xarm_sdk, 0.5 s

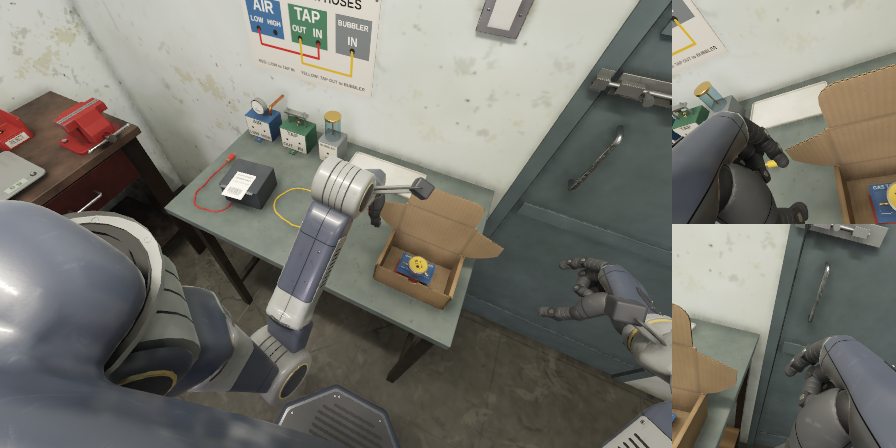R 440 -212 232, 25 41 -88, 96 -18 19, 54, tips 15 0 124, 15 94 125, 6 44 74, -10 40 66, -22 39 60. L 477 119 210, 10 -19 -98, -96 -29 -4, 23, tips 15 -20 124, 15 -73 125, 6 -43 74, -10 -40 66, -22 -39 59. Base. Head 26 55. Camera 98 31 706, 52 25 -82, 44 -90 0
right.set_servo_cartesian([440.2, -211.9, 231.9, 167.6, -25.9, 85.0])
right.set_gripper_position(477)
right.move_thumb(15.4, -0.3, 124.2)
right.move_index(15.1, 93.6, 125.4)
right.move_middle(6.1, 43.7, 74.4)
right.move_ring(-9.9, 40.0, 66.0)
right.move_little(-21.5, 39.0, 59.8)
left.set_servo_cartesian([477.3, 119.4, 210.0, -177.8, -12.1, -73.8])
left.set_gripper_position(204)
left.move_thumb(15.2, -20.2, 123.9)
left.move_index(15.4, -73.2, 125.1)
left.move_middle(6.1, -43.2, 73.9)
left.move_ring(-9.9, -40.4, 65.9)
left.move_little(-21.5, -39.4, 59.3)
base.move(0.0, 0.0, 0.0)
head.move(25.9, 54.9)

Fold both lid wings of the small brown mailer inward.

right.set_servo_cartesian([469.2, -194.1, 219.7, 166.5, -31.5, 86.0])
right.set_gripper_position(308)
right.move_thumb(15.5, 9.6, 124.3)
right.move_index(15.2, 83.8, 125.3)
right.move_middle(6.1, 42.7, 74.3)
right.move_ring(-10.7, 40.0, 66.1)
right.move_little(-20.5, 39.1, 60.0)
left.set_servo_cartesian([513.9, 137.2, 206.9, -172.5, -31.0, -81.7])
left.set_gripper_position(153)
left.move_thumb(15.3, -25.7, 123.8)
left.move_index(15.5, -67.0, 125.0)
left.move_middle(6.1, -44.2, 73.5)
left.move_ring(-9.9, -40.4, 64.5)
left.move_little(-20.5, -39.4, 59.3)
base.move(0.1, 0.2, 0.0)
